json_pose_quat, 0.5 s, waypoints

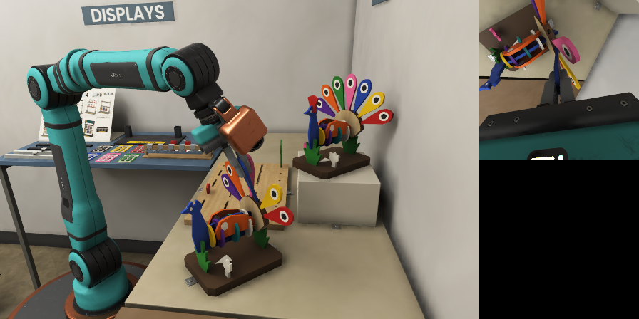R 488 -440 1088, 39 -11 -91, 92 15 38, 6. Camera 332 -1068 1351, 22 91 -35, 97 -24 -4
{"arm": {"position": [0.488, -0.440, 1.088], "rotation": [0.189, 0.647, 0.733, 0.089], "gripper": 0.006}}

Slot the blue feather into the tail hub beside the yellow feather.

{"arm": {"position": [0.525, -0.455, 1.084], "rotation": [0.003, 0.597, 0.801, 0.045], "gripper": 0.000}}
